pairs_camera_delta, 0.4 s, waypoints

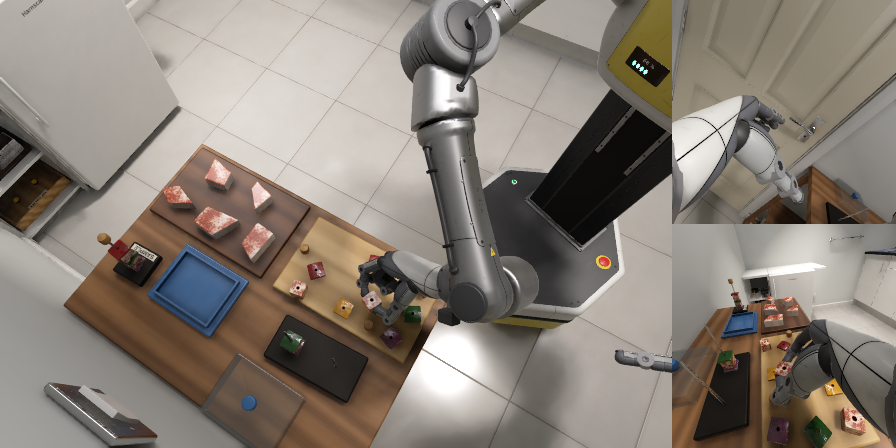R 58 134 765, -49 63 59, -54 -76 36, 9, tips 17 33 122, 18 70 123, 7 47 72, -11 44 64. L 366 220 534, -91 23 35, -8 -92 39, 104, tips 9 10 133, 25 -112 135, 7 -113 135, -11 -113 131. Camera 834, -5 -41 -91

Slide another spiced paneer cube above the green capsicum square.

R: position x=-64 y=+3 z=-57 rotation rx=-1.0 ry=-6.5 rz=-14.8 grip=-9 thumb thumb_x=+0 thumb_y=+5 thumb_z=-1 index index_x=+1 index_y=-4 index_z=-1 middle middle_x=+0 middle_y=+1 middle_z=-2 ring ring_x=+0 ring_y=+2 ring_z=-2 | L: position x=+0 y=+0 z=+0 rotation rx=-0.1 ry=+0.0 rz=+0.0
